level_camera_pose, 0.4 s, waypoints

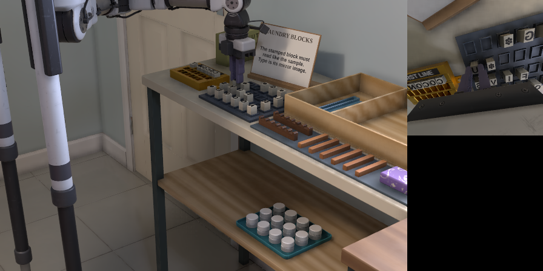R 84 648 1834, 1 100 -1, 57 -1 -82, 15. Base. Camera 690, -1 41 91, 100 2 0
R521662708501600499557499418015 B500500500

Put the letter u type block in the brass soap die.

R518652712501600500557499418000
